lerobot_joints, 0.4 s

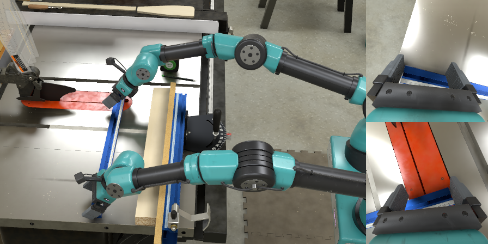R joints 7 70 36 159 -31 8, 958 -251 26, 66 -1 -75, -12 -99 -9, 94. L joints 7 62 51 148 -27 25, 915 262 27, 64 6 -77, 21 -97 10, 94. Camera 522 1397 1350, 8 -76 -65, -99 -13 3
{"right_j1.pos": 6.7, "right_j2.pos": 69.7, "right_j3.pos": 36.4, "right_j4.pos": 158.9, "right_j5.pos": -31.5, "right_j6.pos": 8.2, "right_grip.pos": 100, "left_j1.pos": 6.6, "left_j2.pos": 62.1, "left_j3.pos": 51.2, "left_j4.pos": 147.6, "left_j5.pos": -26.9, "left_j6.pos": 24.6, "left_grip.pos": 100}

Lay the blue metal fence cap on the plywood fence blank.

{"right_j1.pos": 5.9, "right_j2.pos": 69.0, "right_j3.pos": 36.9, "right_j4.pos": 158.8, "right_j5.pos": -32.2, "right_j6.pos": 9.1, "right_grip.pos": 100, "left_j1.pos": 5.8, "left_j2.pos": 61.4, "left_j3.pos": 51.1, "left_j4.pos": 148.1, "left_j5.pos": -28.0, "left_j6.pos": 24.8, "left_grip.pos": 100}
